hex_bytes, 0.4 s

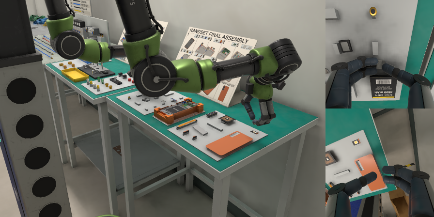R 283 434 811, 0 100 0, 37 0 -93, 10, tips 0 -14 129, 12 13 131, -12 13 131. L -92 525 1275, 0 100 0, -51 0 86, 8, tips 0 13 129, 12 -12 131, -12 -12 131. Base. Camera 527, -1 43 90, 100 2 0

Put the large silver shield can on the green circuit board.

800800800800800800EB58008008008008008008008008007686116C3800802ACDFFF800800800800800800800800800800800800
